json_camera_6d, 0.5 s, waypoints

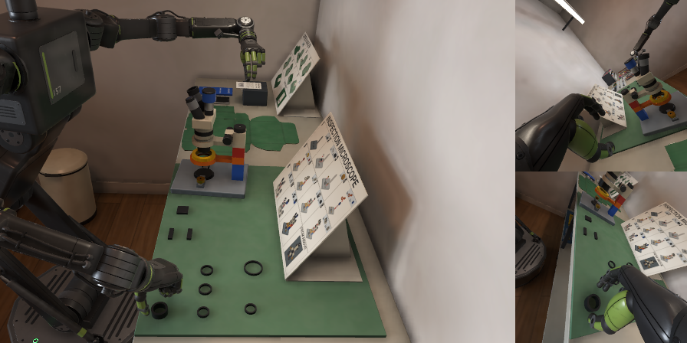R -217 273 892, -7 84 54, 46 -45 76, 51, tips 15 14 124, 23 79 125, 6 80 125, -10 41 66, -21 39 60. L -28 -329 1438, 6 100 5, -21 -4 98, 51, tips 15 -14 124, 24 -80 125, 6 -80 125, -10 -41 66, -21 -39 59. Base. Camera 778, 6 -84 -54
{"right": {"position": [-0.217, 0.273, 0.892], "rotation": [-0.884, -0.305, 0.355, 0.463, -0.454, 0.762], "gripper": 0.051, "thumb": [0.015, 0.014, 0.124], "index": [0.023, 0.079, 0.125], "middle": [0.006, 0.080, 0.125], "ring": [-0.010, 0.041, 0.066], "little": [-0.021, 0.039, 0.060]}, "left": {"position": [-0.028, -0.329, 1.438], "rotation": [-0.975, 0.067, -0.210, -0.213, -0.040, 0.976], "gripper": 0.051, "thumb": [0.015, -0.014, 0.124], "index": [0.024, -0.080, 0.125], "middle": [0.006, -0.080, 0.125], "ring": [-0.010, -0.041, 0.066], "little": [-0.021, -0.039, 0.059]}, "base": [0.000, 0.000, 0.000]}

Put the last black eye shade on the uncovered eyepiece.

{"right": {"position": [-0.214, 0.300, 0.909], "rotation": [-0.884, -0.300, 0.358, 0.463, -0.458, 0.759], "gripper": 0.051, "thumb": [0.015, 0.014, 0.124], "index": [0.023, 0.079, 0.125], "middle": [0.006, 0.080, 0.125], "ring": [-0.010, 0.040, 0.065], "little": [-0.021, 0.039, 0.060]}, "left": {"position": [-0.027, -0.329, 1.438], "rotation": [-0.975, 0.067, -0.210, -0.213, -0.040, 0.976], "gripper": 0.051, "thumb": [0.015, -0.014, 0.124], "index": [0.024, -0.080, 0.125], "middle": [0.006, -0.079, 0.125], "ring": [-0.010, -0.041, 0.066], "little": [-0.021, -0.039, 0.059]}, "base": [0.000, 0.000, 0.000]}
